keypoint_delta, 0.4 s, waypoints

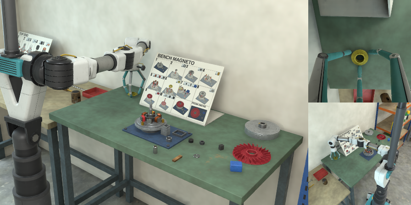R -117 779 2032, 0 100 0, -93 0 -37, 64, tips 0 -38 199, 34 19 199, -33 19 199. Base. Camera 791, 0 38 92, 100 -1 0

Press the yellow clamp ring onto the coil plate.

R500500500486500495514500506t500506500i494497500m506497500 B500500500
